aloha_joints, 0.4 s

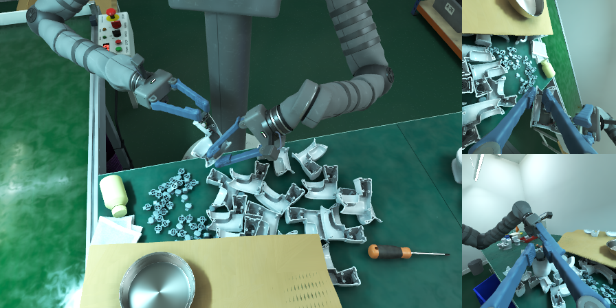R joints 27 52 -60 126 -24 3 -110, 436 3 249, 41 91 4, 91 -41 1, 17. L joints 31 33 -30 111 -130 87 6, 520 57 188, 21 -75 -63, -30 -66 69, 15. Camera 980 165 872, -57 -9 -82, -16 99 0
[0.542, 0.581, -0.523, 1.946, -2.276, 1.515, 0.111, 0.12, 0.477, 0.906, -1.047, 2.208, -0.410, 0.047, -1.920, 0.13]

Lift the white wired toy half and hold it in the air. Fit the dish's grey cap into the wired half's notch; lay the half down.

[0.542, 0.581, -0.523, 1.946, -2.275, 1.516, 0.112, 0.00, 0.944, 0.990, -1.479, 2.284, -0.208, -0.182, -1.801, 0.11]
